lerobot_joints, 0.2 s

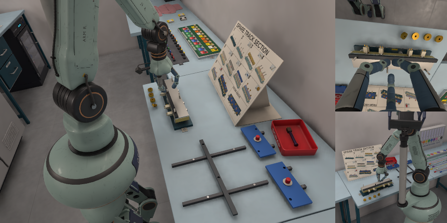R joints -38 10 134 -3 30 -25, 262 215 123, 0 4 -100, 41 91 4, 24, tips 0 -10 146, 8 5 147, -35 20 147. Torso joints 308. Base. Camera 179 -620 677, 7 77 -63, 97 -20 -13
{"j1.pos": -37.5, "j2.pos": 10.2, "j3.pos": 134.2, "j4.pos": -3.1, "j5.pos": 29.8, "j6.pos": -25.5, "grip.pos": 17, "thumb_x.pos": 0.0, "thumb_y.pos": -10.2, "thumb_z.pos": 146.2, "index_x.pos": 8.4, "index_y.pos": 5.2, "index_z.pos": 147.2, "middle_x.pos": -34.8, "middle_y.pos": 20.0, "middle_z.pos": 146.6, "t1.pos": 308.1, "forward.pos": 0.0, "left.pos": 0.0, "turn_left.pos": 0.0}

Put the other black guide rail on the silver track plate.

{"j1.pos": -31.6, "j2.pos": 7.2, "j3.pos": 138.0, "j4.pos": -2.5, "j5.pos": 29.4, "j6.pos": -31.4, "grip.pos": 17, "thumb_x.pos": 0.0, "thumb_y.pos": -10.3, "thumb_z.pos": 146.2, "index_x.pos": 8.9, "index_y.pos": 5.7, "index_z.pos": 147.4, "middle_x.pos": -34.7, "middle_y.pos": 19.8, "middle_z.pos": 146.5, "t1.pos": 308.1, "forward.pos": -0.2, "left.pos": 0.0, "turn_left.pos": 0.0}
